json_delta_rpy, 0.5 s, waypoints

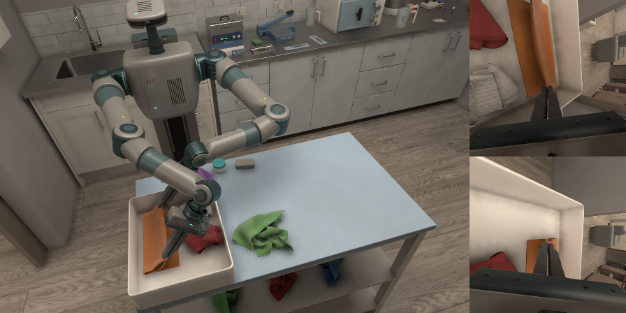R 793 -106 908, 15 -64 -76, -13 -77 62, 4. L 577 -105 910, 0 -64 -77, -1 -77 64, 4. Base. Camera 1363 33 1761, -74 15 -66, 26 96 -7

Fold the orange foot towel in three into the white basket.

{"right": {"position": {"x": -0.1, "y": 5.1, "z": -4.0}, "rotation": {"roll": -1.8, "pitch": -0.6, "yaw": -0.1}, "grip": 0.00}, "left": {"position": {"x": -0.6, "y": 4.1, "z": -4.7}, "rotation": {"roll": -1.8, "pitch": 0.0, "yaw": 0.0}, "grip": 0.00}, "base": {"forward": 0.0, "left": 0.2, "turn_left": 0.0}}
